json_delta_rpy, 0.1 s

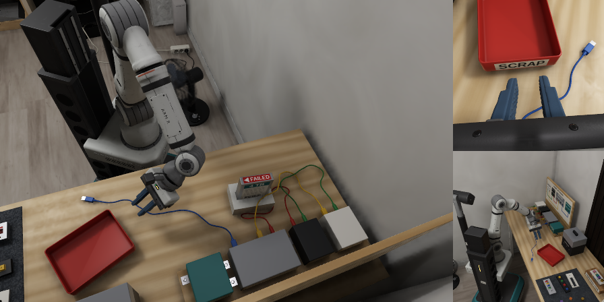R 236 -352 96, -54 -49 -69, -77 62 16, 26. Base. Camera 499 -635 940, -7 55 -84, 96 26 9

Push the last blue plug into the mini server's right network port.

{"arm": {"position": {"x": -21.3, "y": 0.8, "z": -3.0}, "rotation": {"roll": -1.1, "pitch": -0.7, "yaw": -5.8}}}
